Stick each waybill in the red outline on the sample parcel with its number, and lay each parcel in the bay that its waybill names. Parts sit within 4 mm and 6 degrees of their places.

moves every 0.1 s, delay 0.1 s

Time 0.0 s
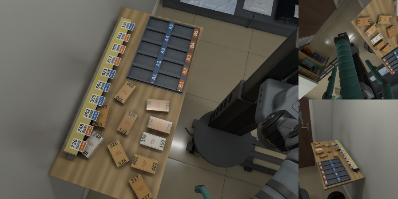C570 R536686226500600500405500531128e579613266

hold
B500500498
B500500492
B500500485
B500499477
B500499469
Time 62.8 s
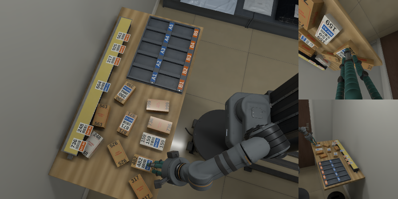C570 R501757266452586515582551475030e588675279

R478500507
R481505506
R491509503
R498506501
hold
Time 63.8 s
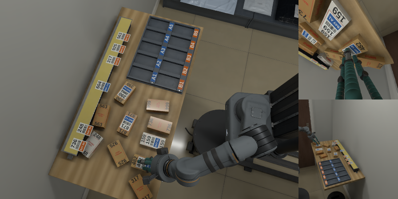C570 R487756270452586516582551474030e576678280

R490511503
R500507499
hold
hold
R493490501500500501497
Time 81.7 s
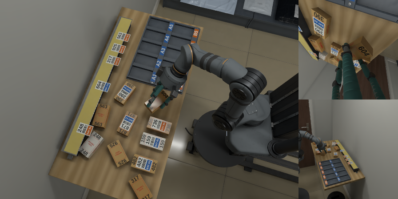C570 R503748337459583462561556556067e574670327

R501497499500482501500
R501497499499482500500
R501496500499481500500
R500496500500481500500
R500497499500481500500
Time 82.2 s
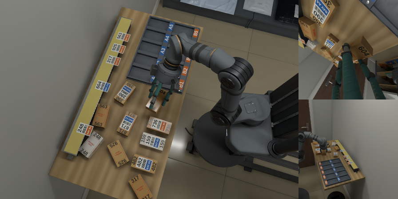C570 R504746337474583450538556574067e566672337

R501497499500481500500
R501497500500481500500
R501497500499482500500
R501498500499482500500
R501498500500481500500
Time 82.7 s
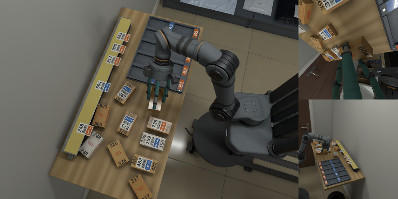C570 R504745337493583444511556582067e557675345

R501498500500481500500
R501498500499481500500
R501498501499481500500
R501499501500482500500
R500499500500482500500
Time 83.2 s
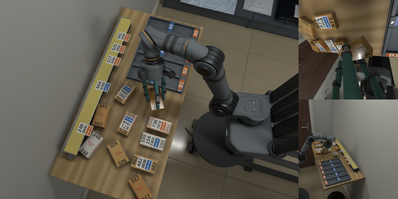C570 R505744337513583445481556580067e547679351

R501499500500481500500
R501499501499481500500
R501499501499481500500
R501499501500482500500
R500501501500482500500
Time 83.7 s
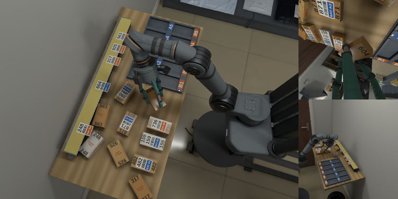C570 R505743337530583452457556570067e539684354

R500506501500483500500
R500512501499485500500
R500521500499488500500
R500528501500491500500
R500529500500494500500
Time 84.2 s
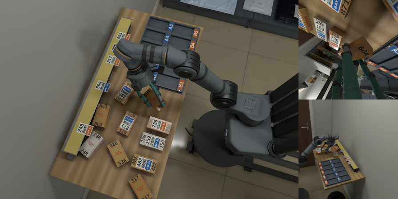C570 R505750338543582463437557554067e531691353

R500524500500497501500
R500514501
hold
hold
hold
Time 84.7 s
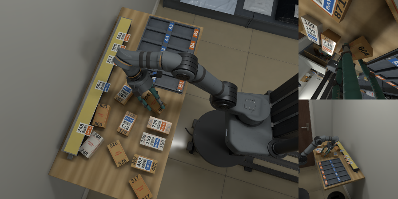C570 R505759338544582465435557551067e531692352

hold
hold
R500500500500499500500
R500499500
hold
hold
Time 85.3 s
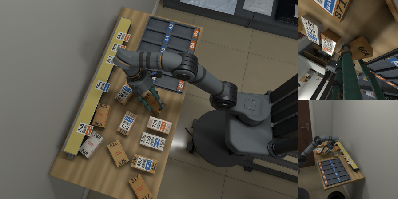C570 R505758338544583465434556550067e530692352

R501500500
hold
hold
R499504501500501500500
R499509501
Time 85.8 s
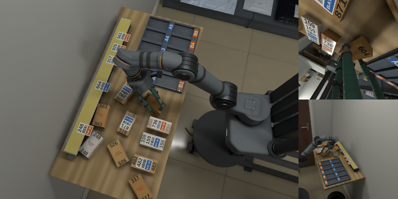C570 R505759338544583465435556551067e531692352

R499511501500501500500
R500509500
R500507501
R500505501
hold
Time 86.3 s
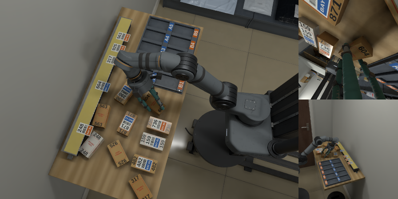C570 R505763338544583464435556551067e530692353

R500502500
hold
hold
R500502500500500500512
hold
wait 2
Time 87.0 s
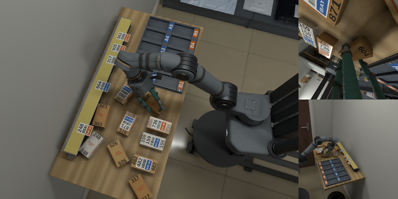C570 R505764338544583464435556551075e530692353

hold
hold
hold
hold
R500482500
R500468500
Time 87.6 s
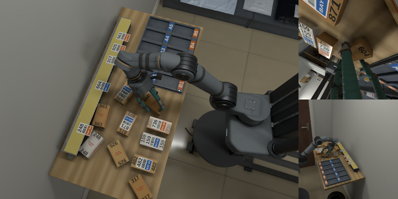C570 R505763338544583464435557551079e530692353

R500475500
hold
R500500500
hold
R500498500500500499460
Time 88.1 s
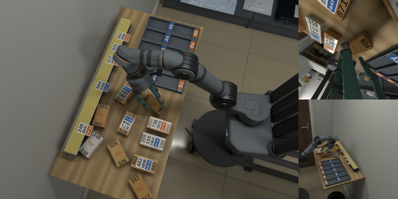C570 R505755338544583464435556551079e531692353

R497493500500504499460
R493488501499509500460
R492489503499514500460
R492493503499517499460
R491497501499518498467
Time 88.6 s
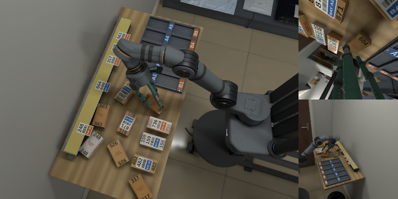C570 R502750339537582456446557562050e532692357

R490498501498519499500e504497504
R488499502498519499500
R488499502499519499500
R488500503499519500500
R489500503499519500500
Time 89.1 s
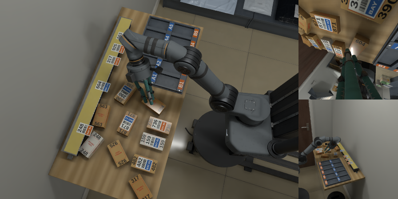C570 R496750340521580443472560575026e535690359

R489499503499519500500
R488499503498519500500
R488500503498519500500
R488500503499518500500
R488500503499518500500
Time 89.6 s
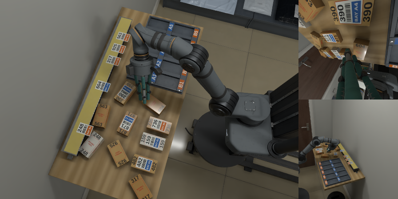C570 R490750342501578437499563578026e540687358

R489500503499519501500
R489500504499519501500
R489500503499519500500
R488500504499519500500
R488500504499519501500
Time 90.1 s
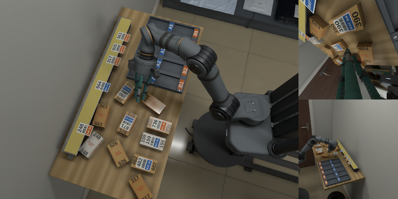C570 R484750344478576439526565572026e546684354

R488499504499519501500
R489500504499519501500
R489500504499518501500
R489500504499518501500
R488500504499519501500
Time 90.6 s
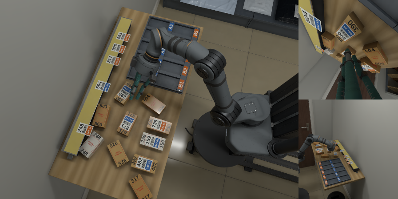C570 R477750346457574448547567557026e552681347

R488500504499519501500
R489499505499519502500
R489500505500519502500
R489500505500519501500
R489500504500519501500
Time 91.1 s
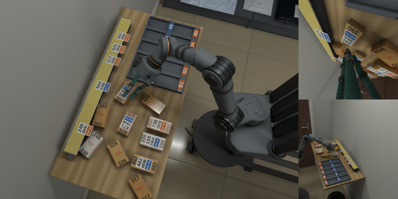C570 R471750349440572465562570536026e558678338

R489500505500519502500
R489499505500519502500
R489500505500519502500
R488500506500519501500
R488500505500519501500
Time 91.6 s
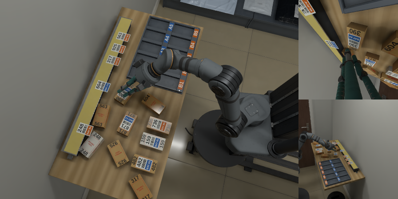C570 R466750351430570485568572514026e561676330

R488501505500519502500
R489502505500519502500
R490502505501519502500
R490503505501517501500
R491503504501516501500
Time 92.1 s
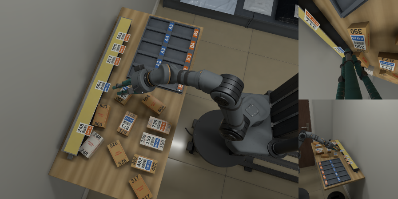C570 R459751354428568512567573488026e561676321

R488505505500513501500
R483507505500509502500
R485507505
R493504502
R499500501500501500500
